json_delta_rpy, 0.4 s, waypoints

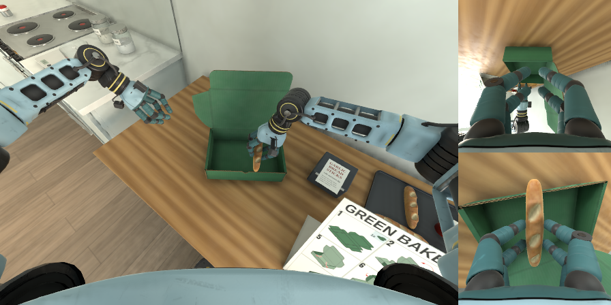R 482 -101 119, 2 27 -96, 16 95 27, 23, tips 19 -19 130, 19 21 130, -19 20 130, -19 -21 130. L 563 217 210, -3 -61 -79, 100 -4 0, 11, tips 19 14 131, 19 -14 131, -19 -14 131, -19 13 131. Base. Head 0 56. Camera 126 1 642, 56 0 -83, 0 -100 0

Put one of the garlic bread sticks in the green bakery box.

{"right": {"position": {"x": 39.0, "y": 109.6, "z": -10.2}, "rotation": {"roll": 4.2, "pitch": -1.9, "yaw": 6.5}, "grip": 0.08, "thumb": {"thumb_x": 0.0, "thumb_y": 3.4, "thumb_z": -0.9}, "index": {"index_x": 0.0, "index_y": -5.7, "index_z": -1.6}, "middle": {"middle_x": 0.0, "middle_y": -6.3, "middle_z": -1.8}, "ring": {"ring_x": 0.0, "ring_y": 6.6, "ring_z": -2.0}}, "left": {"position": {"x": -0.5, "y": 0.1, "z": -0.1}, "rotation": {"roll": -0.1, "pitch": 0.0, "yaw": 0.0}, "thumb": {"thumb_x": 0.0, "thumb_y": -0.1, "thumb_z": 0.3}, "index": {"index_x": 0.0, "index_y": 0.1, "index_z": 0.0}, "middle": {"middle_x": 0.0, "middle_y": -0.3, "middle_z": 0.4}, "ring": {"ring_x": 0.0, "ring_y": 0.5, "ring_z": 0.4}}, "base": {"forward": 0.0, "left": 0.1, "turn_left": 0.0}}
